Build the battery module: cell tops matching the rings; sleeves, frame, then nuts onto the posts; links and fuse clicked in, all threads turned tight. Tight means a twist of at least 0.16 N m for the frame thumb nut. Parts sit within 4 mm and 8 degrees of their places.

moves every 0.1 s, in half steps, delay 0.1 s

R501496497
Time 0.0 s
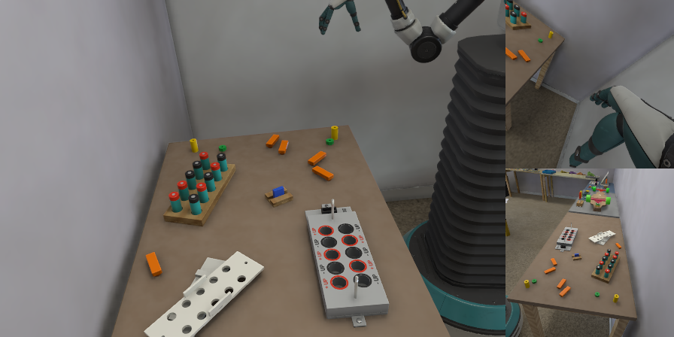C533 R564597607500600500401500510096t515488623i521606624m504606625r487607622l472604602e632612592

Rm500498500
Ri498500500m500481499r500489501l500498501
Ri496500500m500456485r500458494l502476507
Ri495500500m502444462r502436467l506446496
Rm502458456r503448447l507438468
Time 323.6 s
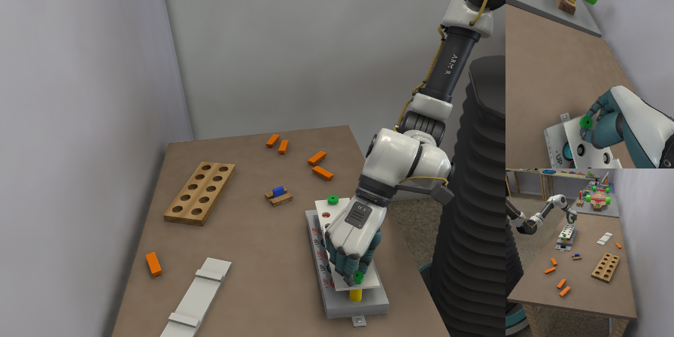C533 R532640375500600500427500432009t514531624i515565625m507544574r490540566l479539559e584620459

R503498501500558500500i508461480m500500497r500500497
R503498503500558500500t508536483m500500497r500500497l501501497
R503498503500558500500m500500497r500500497
R501498504502560499500t513535483m500500497r500500497l500500498
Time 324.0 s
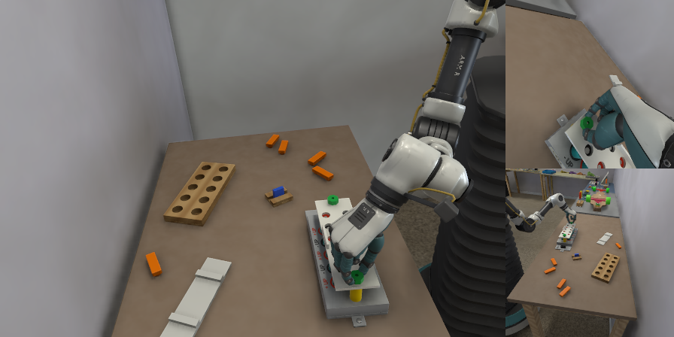C533 R532640375500600499408500461006t509532623i516562626m507544570r490540562l479539556e591620451

R502498506502560499500t515535483m500500497r500500497l500500498
R504496505503560501500
R504496507503562501500t520535483m500500497r500501497l500501498
R505496509502550499500t523535483m500500497
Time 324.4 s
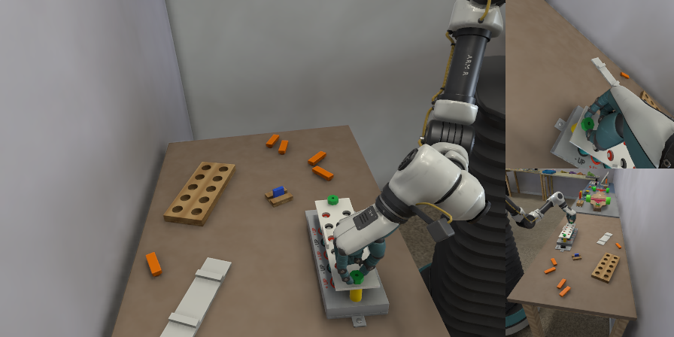C533 R532640374500600499400500498004t502533622i518560625m507544566r491540559l479540553e594617442

Rt526535483i505465481
R507496510502512499500t527536482i505466481m500501498r499501499l500501499
hold
R507496508504504499500t528536482r499501499
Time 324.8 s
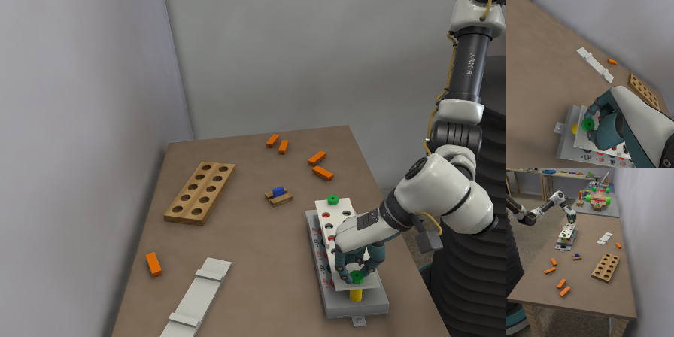C533 R531640374499600498402500518004t501533622i518560625m507544563r490541557l479541552e595615438

hold
hold
Rt519529489i503471485r500501499
Rt508510498i500490497r500501500
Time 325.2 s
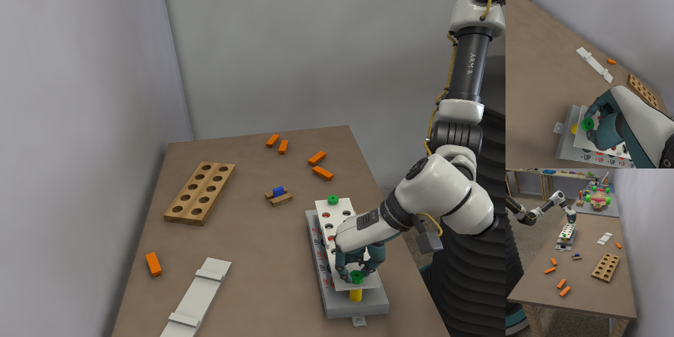C533 R531640374499600499402499519005t502533622i518560625m507545562r490542556l478541551e595615438

Rt500499500i500501500r500499500
Rt500497500i500503500r500499500
Rt500495500i500504500
R504496505t507489501i499508499m500499505r500500503l500500503
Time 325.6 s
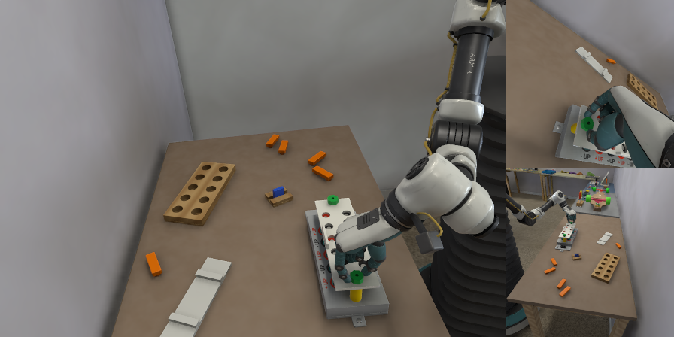C533 R532640375499600500402500519008t502532622i519564626m507545562r490541556l478541551e595615438

Rt509492502i498508499m500499506r500499504l500499503
Rt510496501i496506499m499501507r500499507l500499505
Rt506500501i497500500m499500506l501498504
Rt504501500m500500505r500500504l500500503
